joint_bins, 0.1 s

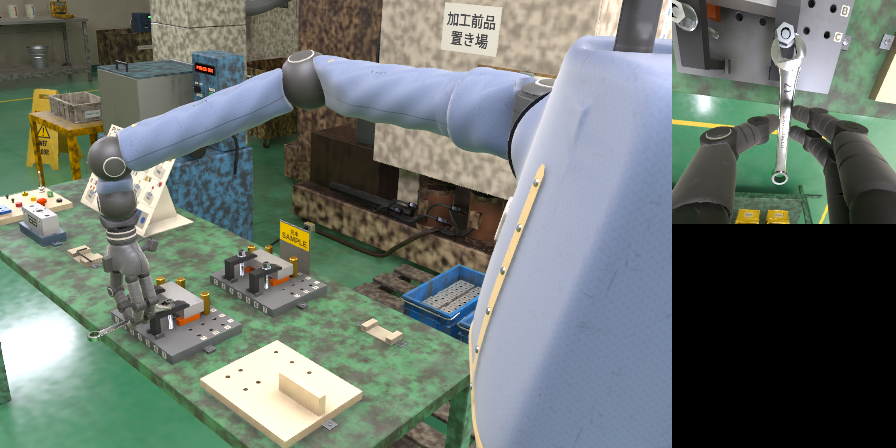R joints 91 41 -112 74 -71 9 -28, 872 -411 86, -6 3 -100, -87 48 6, 12, tips 0 -17 176, 15 18 178, -15 17 178. Torso joints 842. Base. Camera 256 731 825, 14 -91 -38, -99 -16 4

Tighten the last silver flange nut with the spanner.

128 127 128 128 128 128 129 1 128 128 128 128 128 128 128 128 128 128 128 128 128
